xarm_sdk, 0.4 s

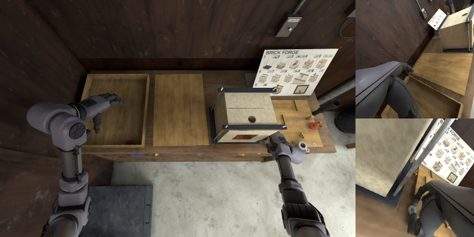R 429 -541 8, 0 0 -100, 98 -19 0, 8, tips 15 29 108, 22 59 110, 5 44 66, -11 40 59, -27 38 54. L 451 270 361, 0 0 -100, -86 50 0, 96, tips 15 25 117, 27 -118 116, 5 -119 117, -17 -119 114, -42 -113 95. Base. Head 0 68. Camera 216 0 934, 37 0 -93, 0 -100 0
right.set_servo_cartesian([428.5, -541.4, 8.0, -179.9, -0.1, 79.0])
right.set_gripper_position(68)
right.move_thumb(15.4, 28.8, 108.1)
right.move_index(22.0, 59.1, 109.6)
right.move_middle(5.0, 43.8, 66.5)
right.move_ring(-11.5, 40.2, 58.6)
right.move_little(-27.2, 37.7, 53.7)
left.set_servo_cartesian([450.7, 270.4, 361.0, -180.0, 0.2, -120.1])
left.set_gripper_position(850)
left.move_thumb(15.0, 25.4, 116.9)
left.move_index(27.4, -118.2, 116.3)
left.move_middle(5.0, -119.1, 117.0)
left.move_ring(-17.5, -119.5, 113.8)
left.move_little(-42.1, -112.8, 95.4)
base.move(0.0, 0.0, 0.0)
head.move(-0.1, 68.5)

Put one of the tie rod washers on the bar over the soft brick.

right.set_servo_cartesian([428.7, -542.4, 69.3, -180.0, 0.0, 79.1])
right.set_gripper_position(0)
right.move_thumb(15.9, 32.6, 107.0)
right.move_index(22.0, 55.9, 107.7)
right.move_middle(5.0, 43.8, 65.4)
right.move_ring(-11.5, 41.1, 57.7)
right.move_little(-27.3, 39.1, 52.0)
left.set_servo_cartesian([450.4, 270.3, 360.8, -180.0, 0.2, -120.1])
left.move_thumb(14.9, 25.0, 117.3)
left.move_index(27.6, -119.0, 115.5)
left.move_middle(5.0, -119.8, 117.7)
left.move_ring(-17.4, -119.5, 113.8)
left.move_little(-42.1, -114.4, 94.0)
